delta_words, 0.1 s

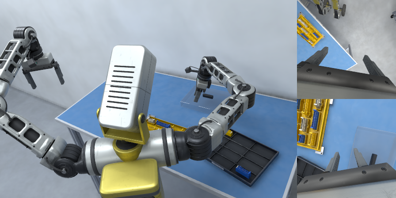R 114 815 1118, -34 94 5, 18 1 98, 45. L -502 487 902, 0 100 0, -100 0 -3, 110. Base. Camera 927, -10 57 81, 99 17 0

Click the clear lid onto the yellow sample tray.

R right 53 up 2 away 37 cw 14 L right 0
